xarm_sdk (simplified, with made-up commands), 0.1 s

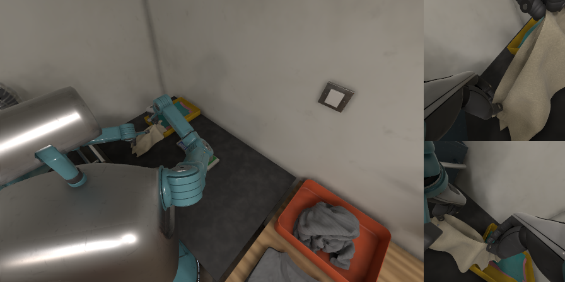R 614 -89 142, 5 2 -100, 82 57 5, 0, tips 15 41 124, 21 54 126, 4 54 124. L 563 49 43, 1 0 -100, -88 -47 -1, 0, tips 15 -39 123, 22 -52 125, 4 -52 124. Base. Camera -204 -274 903, 64 -10 -76, -15 -99 1
right.set_servo_cartesian([613.9, -89.1, 142.3, 177.1, 0.6, 124.7])
right.set_gripper_position(0)
right.move_thumb(14.7, 40.8, 123.6)
right.move_index(21.1, 53.9, 125.5)
right.move_middle(4.1, 53.6, 124.0)
left.set_servo_cartesian([563.1, 48.5, 42.6, -179.6, -0.1, -62.1])
left.set_gripper_position(0)
left.move_thumb(15.5, -38.8, 123.5)
left.move_index(21.6, -52.2, 125.1)
left.move_middle(4.1, -52.5, 124.3)
base.move(0.0, 0.0, 0.0)

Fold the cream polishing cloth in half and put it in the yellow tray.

right.set_servo_cartesian([613.3, -88.3, 142.3, 177.1, 0.6, 124.7])
right.move_thumb(15.8, 49.7, 120.5)
right.move_index(20.7, 47.8, 122.6)
right.move_middle(4.2, 52.1, 123.4)
left.set_servo_cartesian([556.9, 52.9, 57.6, -179.5, 0.1, -61.8])
left.move_thumb(16.3, -46.9, 120.5)
left.move_index(20.9, -45.8, 122.7)
left.move_middle(4.2, -51.1, 123.6)
base.move(0.1, 0.1, 0.0)
